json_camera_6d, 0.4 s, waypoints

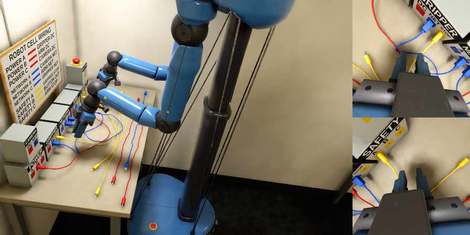R -410 -169 1464, -47 56 69, 56 -41 72, 22. L -428 66 1141, -48 81 33, -52 -57 64, 22. Base. Camera 1711, 15 -80 -58
{"right": {"position": [-0.410, -0.169, 1.464], "rotation": [-0.682, -0.722, 0.120, 0.563, -0.412, 0.716], "gripper": 0.022}, "left": {"position": [-0.428, 0.066, 1.141], "rotation": [-0.708, -0.138, -0.693, -0.515, -0.570, 0.640], "gripper": 0.022}, "base": [0.000, 0.000, 0.000]}

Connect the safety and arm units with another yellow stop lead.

{"right": {"position": [-0.367, -0.188, 1.517], "rotation": [-0.414, -0.840, 0.350, 0.843, -0.209, 0.496], "gripper": 0.022}, "left": {"position": [-0.380, 0.101, 1.120], "rotation": [-0.439, 0.061, -0.896, -0.823, -0.428, 0.374], "gripper": 0.022}, "base": [0.000, 0.000, 0.000]}
